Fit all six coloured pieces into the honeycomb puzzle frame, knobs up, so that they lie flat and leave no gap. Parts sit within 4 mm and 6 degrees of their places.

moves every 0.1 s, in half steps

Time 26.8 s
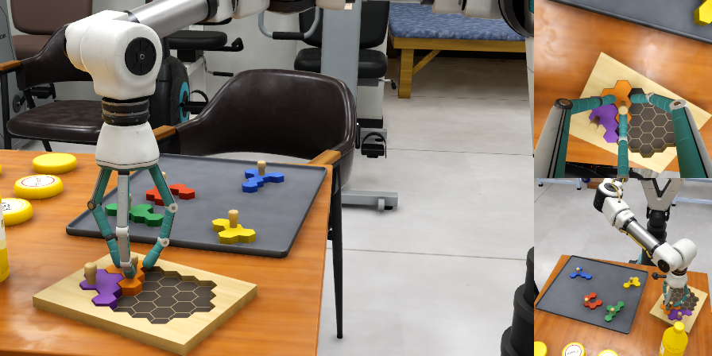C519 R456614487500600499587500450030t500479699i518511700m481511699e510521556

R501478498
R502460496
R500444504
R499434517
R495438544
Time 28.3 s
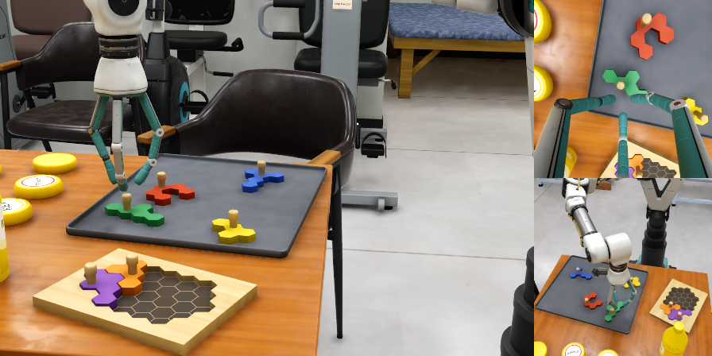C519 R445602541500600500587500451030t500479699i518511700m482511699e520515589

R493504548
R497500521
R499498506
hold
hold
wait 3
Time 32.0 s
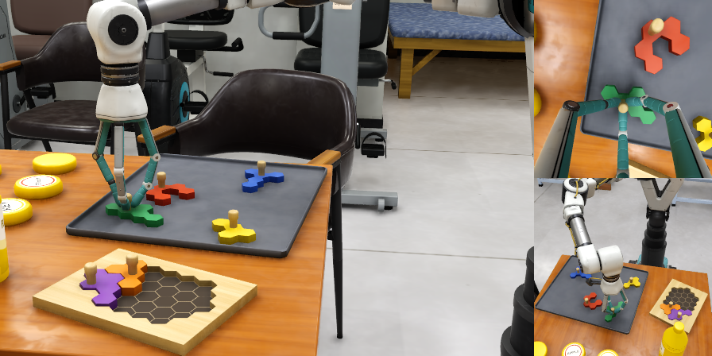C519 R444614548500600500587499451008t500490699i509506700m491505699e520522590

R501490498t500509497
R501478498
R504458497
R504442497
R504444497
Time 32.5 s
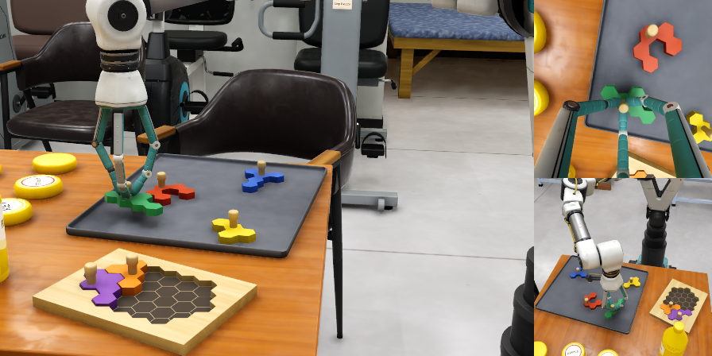C519 R444608548500600500587500451008t500490699i509506700m491505699e521519591

R501458498
R501476498
hold
hold
hold
R504494495500498500500
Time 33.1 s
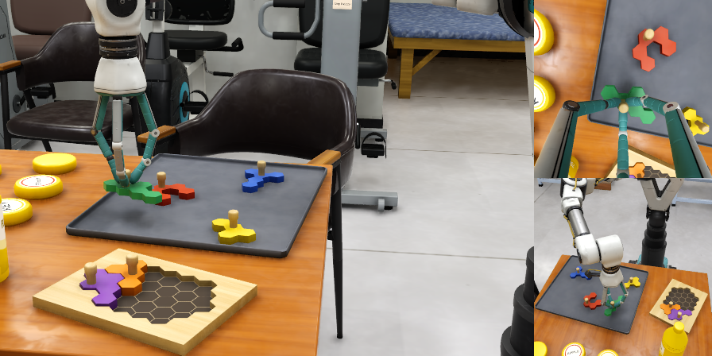C519 R444603548500600500587500451008t500490699i509506700m491505699e521516591

R505488494500492500500
R509474485502482501500i487492495m511495496
R513462477502468501500
R517456464500452500500
R521460455500438500500
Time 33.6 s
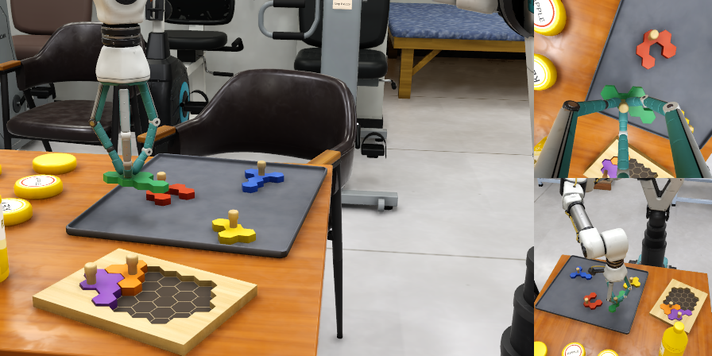C519 R445598544500600500594500466008t500490699i509506700m492505699e521514591

R525472447500430500500
R528484445500424500500
R528492445500424500500e493494486
R528496445500424500500t500508498i486491494m511495496
R526496444500424500500
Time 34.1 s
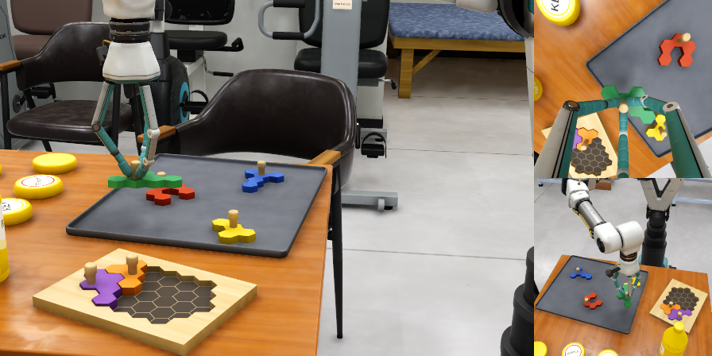C519 R451594532500600500597500526008t500490699i509506700m492505699e520511589

R529498443500424500500
R528498445500422500500
R526500444500424500500
R526498444500424500500
R526498444500424500500
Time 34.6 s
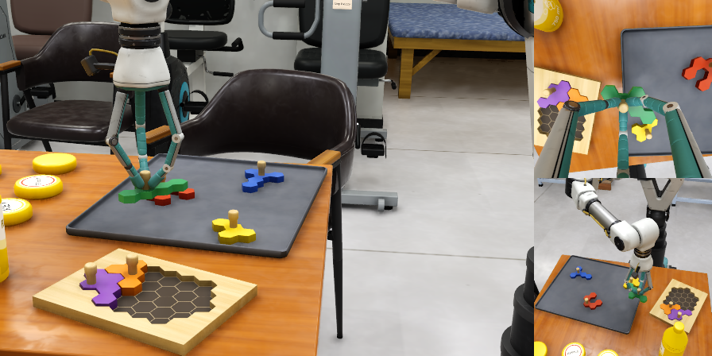C519 R457595520500600500567500574008t500490699i509506700m492505699e518512585

R528496445500422500500
R528498445500422500500
R526498444500424500500
R526498444500424500500
R526498444502424501500
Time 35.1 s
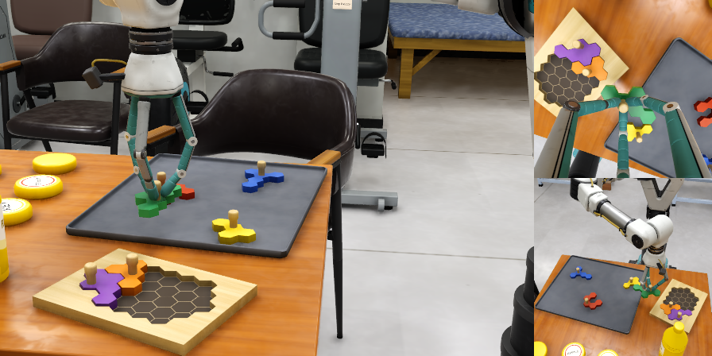C519 R462595509500600500516500599008t500490699i509506700m492505699e516513580

R528498445502424501500
R528498445500424500500
R528498445500424500500e490500469
R527498446500424500500
R528498445500422500500
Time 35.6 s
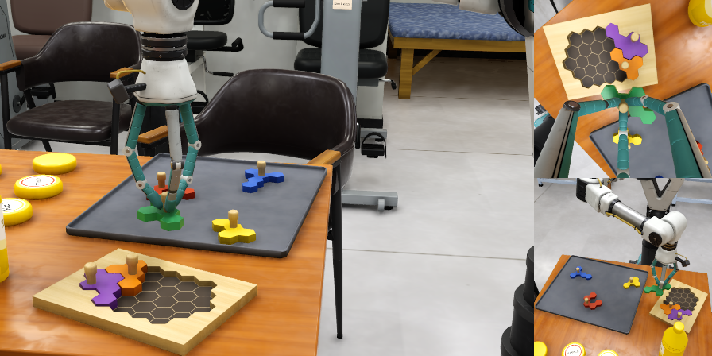C519 R468595497499600501460499592008t500490699i509506700m492505699e514513573

R526498444500422500500
R526498444500424500500
R525500446500426500500
R525504450500430500500
R521516459500442500500
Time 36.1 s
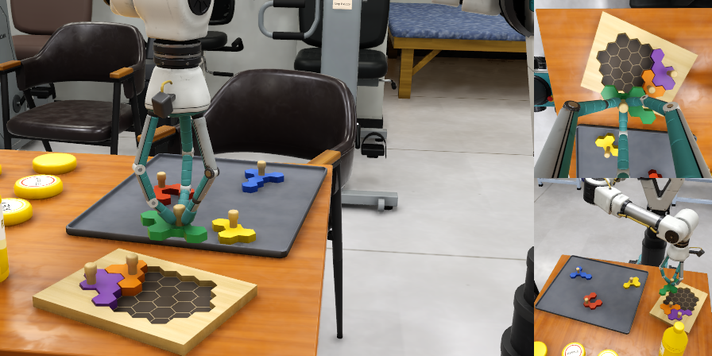C519 R473595486499600500417499556008t500490699i509506700m492505699e512514566

R517526468500456500500
R510532478500474500500
R505532489500486500500
R503524495
R503516499
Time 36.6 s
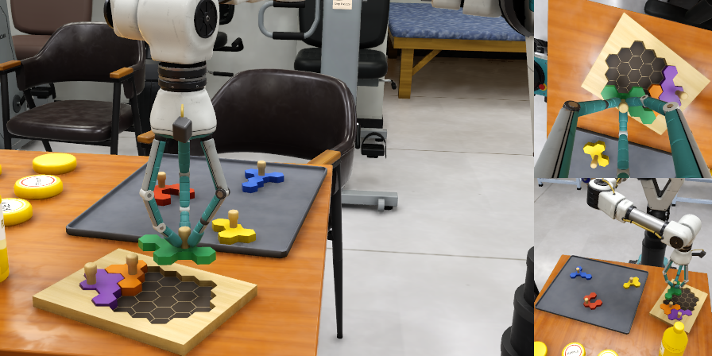C519 R475602483499600500409499542008t500490699i509506700m492505699e512518563

Rt499508497i485492494m511496496
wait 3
R502498496
hold
R501500498
R503502499
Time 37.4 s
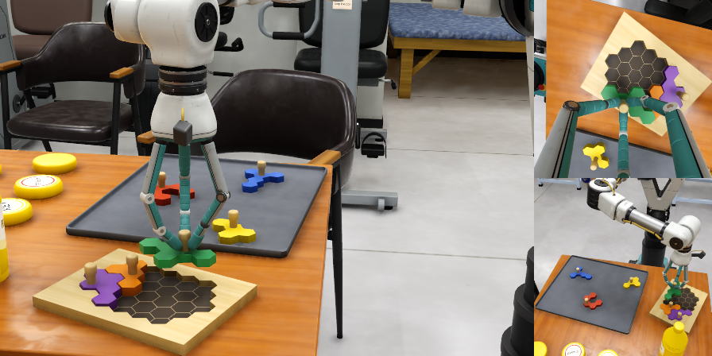C519 R475603483499600500409500542008t500490699i509506700m492506699e511518563

R503506499
R503510499502498501500
R503512499
R501512498
R501512498
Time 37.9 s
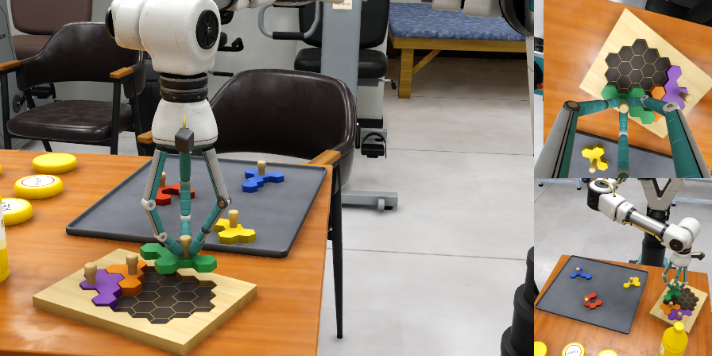C519 R475605483499600501409499541008t500490699i509506700m492506699e511519563

R501512498
R501512498
R501512498
R503512499
R503512499
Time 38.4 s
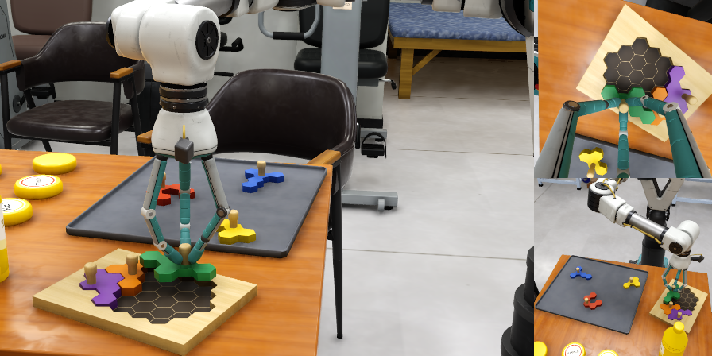C519 R475608483499600501409499541008t500490699i509506700m492506699e511521563

R503512499
R501512498
R501512498
R501510498
R503510499
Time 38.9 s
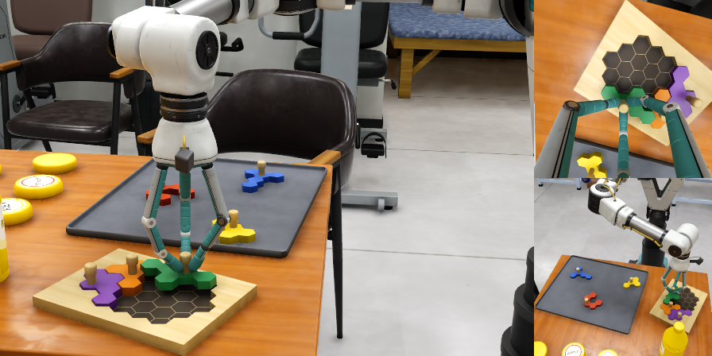C519 R475611483499600501409499541008t500490699i509506700m492506699e511523563

R503510499
R501510498
R501508498
hold
hold
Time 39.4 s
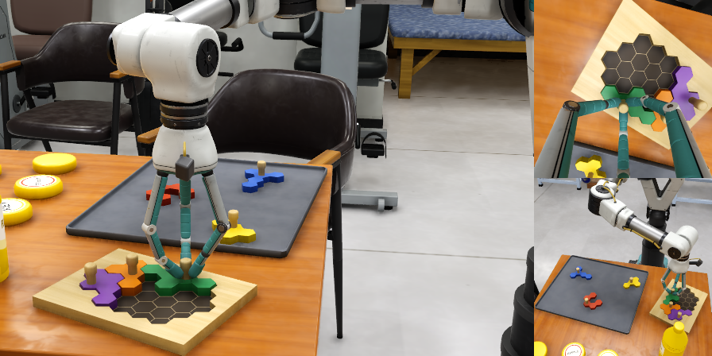C519 R475613483499600501409499541008t500490699i509506700m492506699e511524563

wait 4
R501500498
hold
hold
Rt500504499i493495497m505498498
Rt500499500i500500501m500500501
Ri501500500m499500500
Rt500498500i501501500m499501500
Ri502501499m498501499
Rt500497500i502501500m498502500
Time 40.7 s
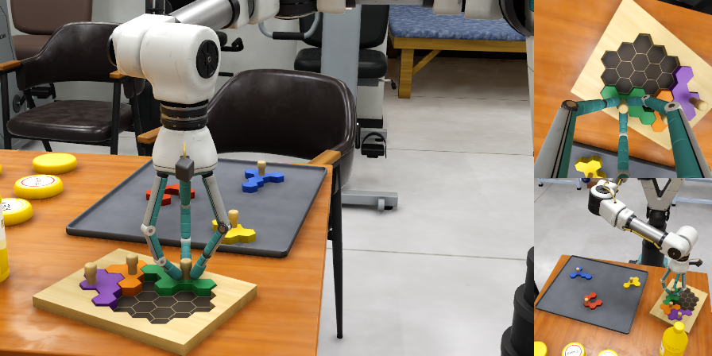C519 R475614483499600501409499541013t500488699i511508700m489507699e511524563

Rt500492500i507504500m493504500
Rt500492500i507503500
Rm495502500
hold
R503496499m499500500
R503490499
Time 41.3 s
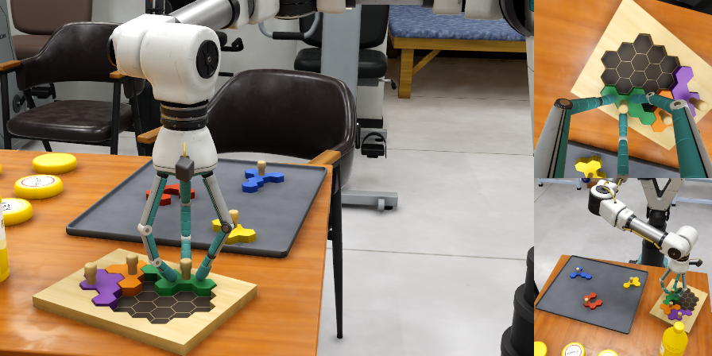C519 R475614483499600501409499541029t500479699i518511700m482510699e511524563

R503476499
R501456498
R498440508
R495432524
R491440553500502500500
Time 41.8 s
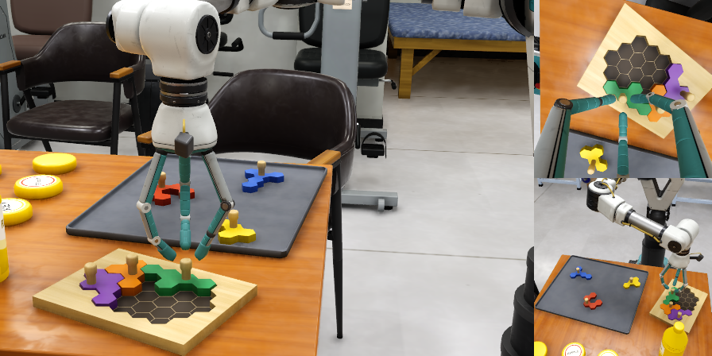C519 R474605485499600501409499541029t500479699i518511700m482510699e512519565

R484456587
R477476620501504498500e528484592
R472488641499504497500
R469494651499504497500
R470498658500504500500
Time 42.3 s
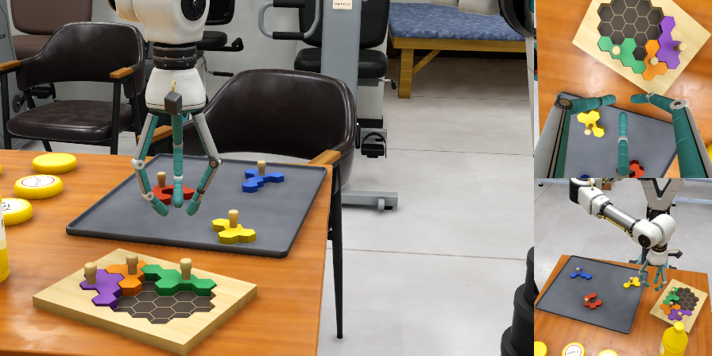C519 R469599510500600500410500544029t500479699i518511700m482510699e518516584

R470500660500504500500
R470500660502504501500
R469500657501504498500
R469502657503504499500
R469506656501504498500e546508561
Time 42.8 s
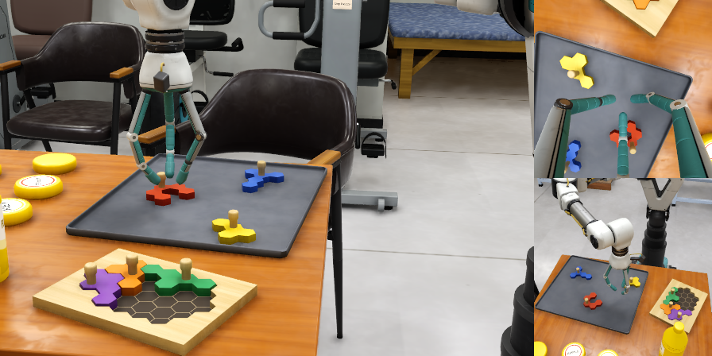C519 R462600544500600499411500546029t500479699i518511700m482510699e528518603

R469510656502504501500e542508553
R473512642500504500500e535512543
R477512621502504501500e526512530
R484512587
R488506554502502501500
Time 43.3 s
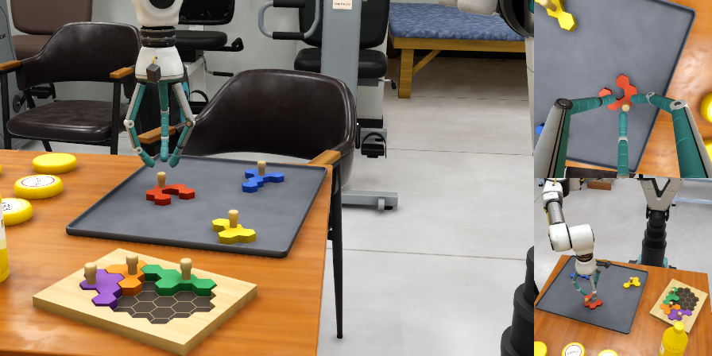C519 R456603574500600499413501549029t500479699i518511700m482511699e536519613

R495502524
hold
hold
hold
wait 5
R502500496
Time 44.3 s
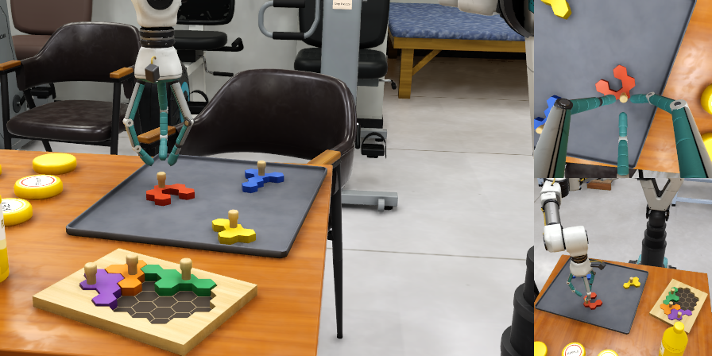C519 R455603577500600500413500549029t500479699i518511700m482511699e536520613

R502506496
R502520496
R501534498
R503544499
R501544498
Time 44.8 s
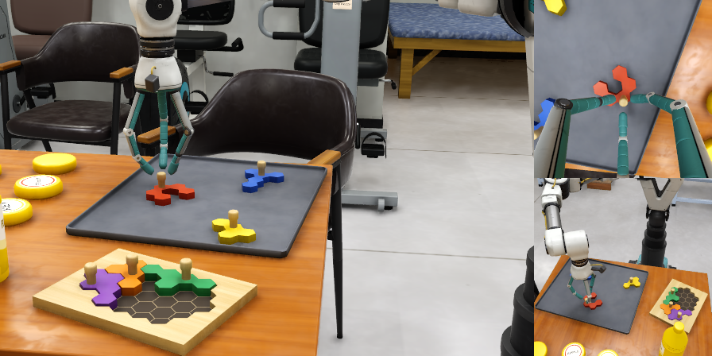C519 R455607577500600500413500549029t500479699i518511700m482511699e536522613

R502534496
R502520496
hold
hold
hold
Rt500503500i497498500m502499500
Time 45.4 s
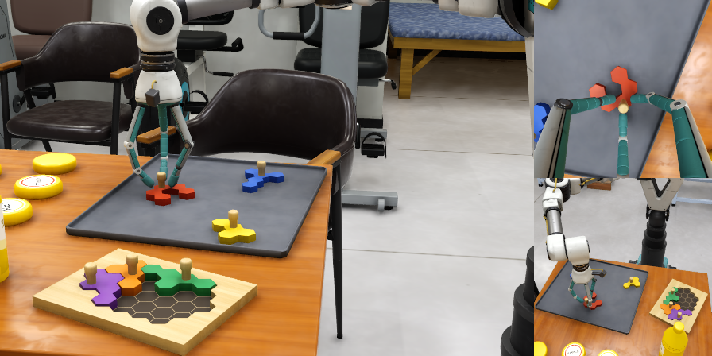C519 R455613577500600500413500549029t500479699i518511700m482510699e535525612

R503498499t500505500i496497500m504498500
Rt500505500i496497500
Rt500505500i495497500m504497500
Rt500505500i495497500m504497500
Rt500505500i495497500m504497500
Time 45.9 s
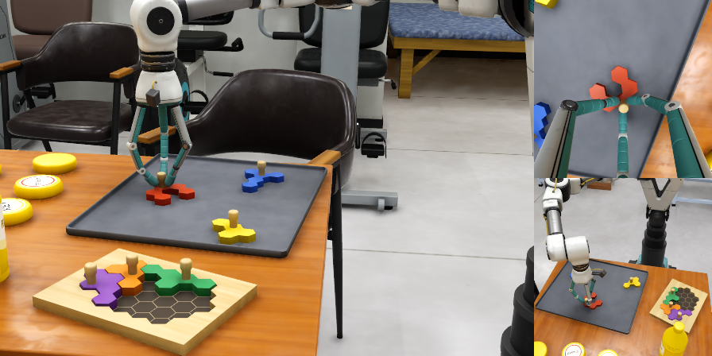C519 R455614577500600500413500549013t500488699i511506700m488507699e535525612

Rt500505500i495497500m504498500
Rt500501500i499499500m504498500
Rt500503499i496497498m504498499
Rt500507497i490494495m509495496
Rt500511496i485492494m513493494
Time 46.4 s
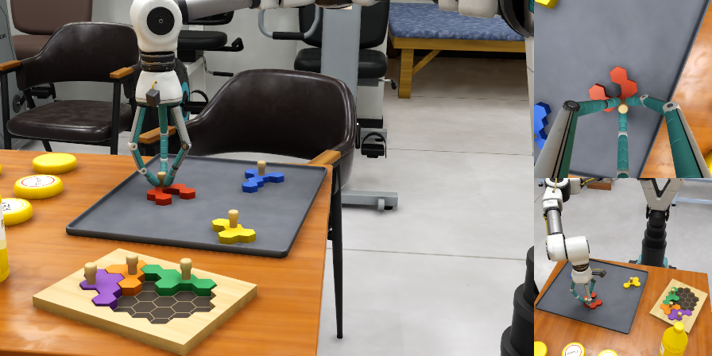C519 R455614577500600500413500549009t500490699i509505699m490505699e535525612

Rt500509497i488494496m510494496
Rt500508497
R502488496i489494495
R501478498m510494496
R501458498
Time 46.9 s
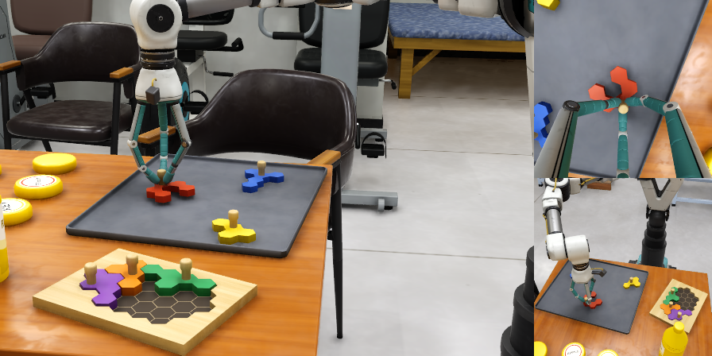C519 R455612577500600500413500549008t500490699i509505699m490505699e536524613

R501442498
R502444496
R504458497
R503476499
hold
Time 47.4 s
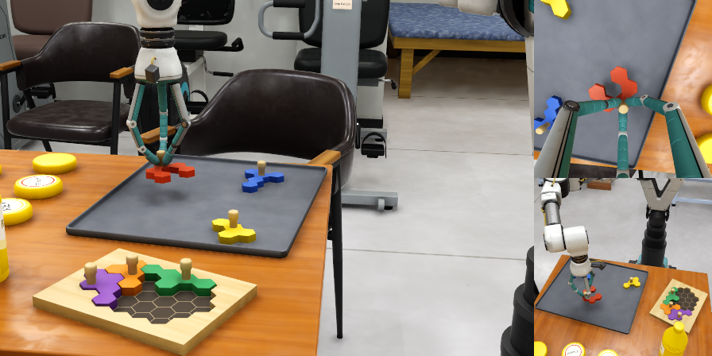C519 R455603577500600500413500549008t500490699i509505699m490505699e536520613

R501494498
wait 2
R503494495500502500500
R504488486500508500500
R507474470500518500500
R512462450500532500500
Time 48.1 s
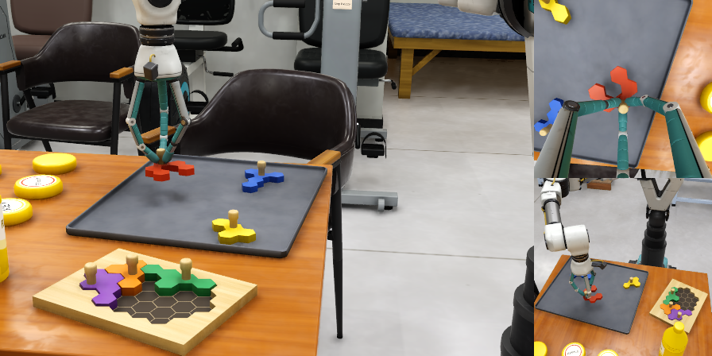C519 R455602575500600500415500553008t500490699i509505699m490505699e536519613

R519456427502548501500
R523460409502562501500e483474479
R526472397500572500500
R526484393500576500500
R527492389498578499500
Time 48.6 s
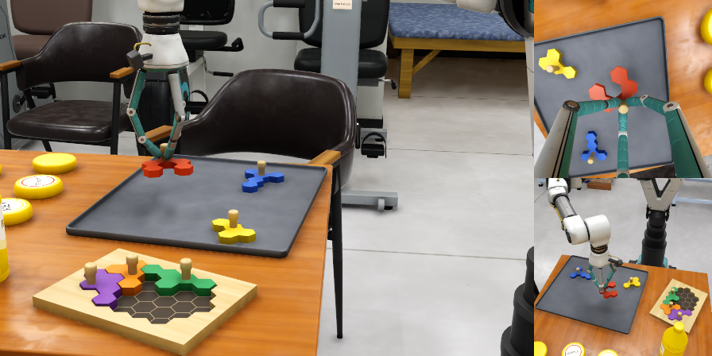C519 R459595557500600500446500584008t500490699i509505699m490505699e532515608

R527496389500578500500t500508497i488492495m513493494
R528498387500578500500t500510497i486491495m514493494
R527498389500578500500t500511496i485491493m515492493
R527498389498578499500t500509497i486493495m512493495e468488450
R527496389498578499500t500508497i488494495m511494495e466492445
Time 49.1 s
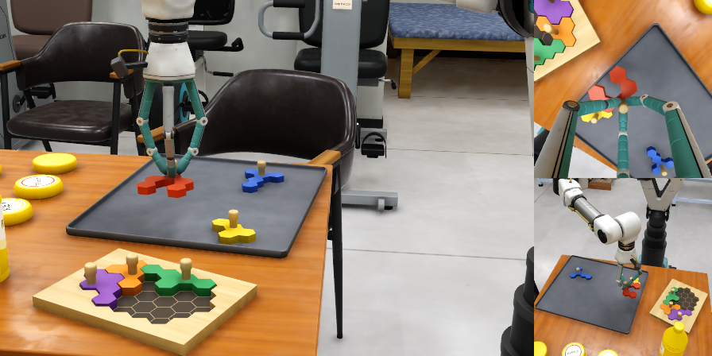C519 R465595534500600500501500600008t500490699i509505699m491505699e525513598

R527496389500578500500t500507498i489494496m510494496e466492440
R527498389500578500500t500508497i488493495e467494438
R527498389500578500500m511494495
R527498389499578502500
R527498389499578502500
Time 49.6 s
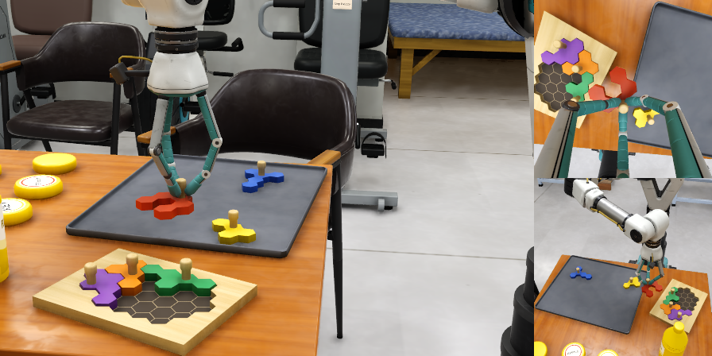C519 R471595510500600500556500583008t500490699i509505699m491505699e518510584

R526498388500578500500
R525498390500578500500
R526498388500578500500
R527498389500578500500
R527498391500578500500t500509497i486493494m513493495
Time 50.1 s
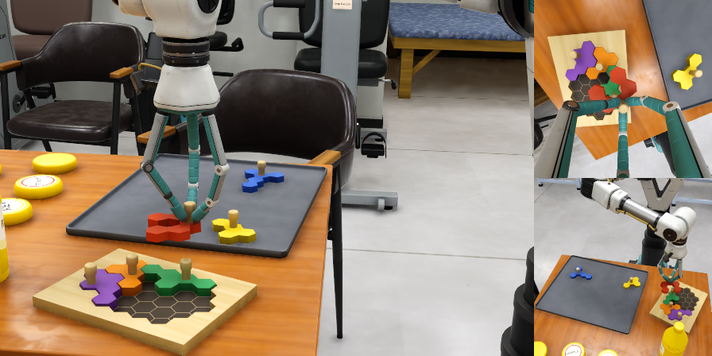C519 R476595486500600500592500539008t500490699i509505699m491505699e513509566

R527502395499574502500
R525506404499568502500
R521518422499556502500
R514530442500542500500
R509544467500524500500
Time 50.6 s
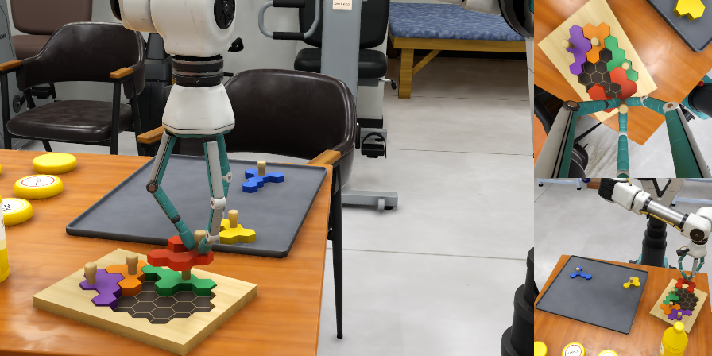C519 R481598467500600500600500493008t500490699i509505699m491505699e511510550

R506552483500512500500
R503550493
R502542496
R501528498
R503516499
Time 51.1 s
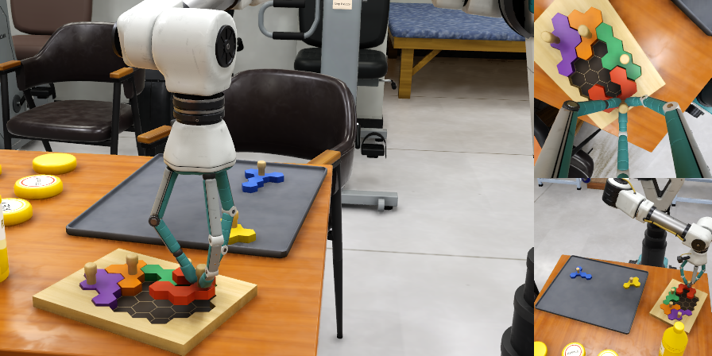C519 R482608465500600500599500488008t500490699i509505699m491505699e510515547

hold
hold
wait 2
R501500498500502500500
R501504498
R501508498500504500500
